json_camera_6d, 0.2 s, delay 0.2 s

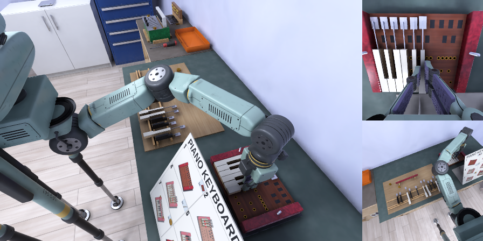R 213 197 599, 5 68 73, 28 69 -66, 8. Base. Camera 641, -4 -68 -73
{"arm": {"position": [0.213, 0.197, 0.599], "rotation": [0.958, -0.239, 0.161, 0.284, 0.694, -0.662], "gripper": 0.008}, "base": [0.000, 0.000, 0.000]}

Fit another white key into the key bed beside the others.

{"arm": {"position": [0.213, 0.197, 0.599], "rotation": [0.958, -0.237, 0.162, 0.284, 0.694, -0.662], "gripper": 0.019}, "base": [0.000, 0.000, 0.000]}
